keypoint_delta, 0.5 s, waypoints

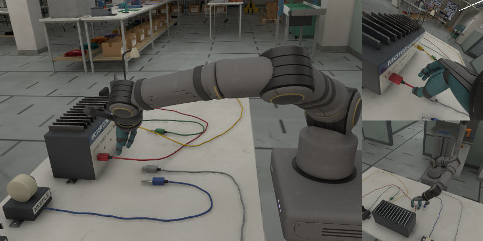R -169 395 745, -31 95 7, 23 0 97, 29, tips 12 18 104, 18 60 106, 4 60 105. Base. Camera 477, -2 40 92, 100 4 0

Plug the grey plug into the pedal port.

R594526499499501504504501503t500500500i500500500m500500500 B500500500
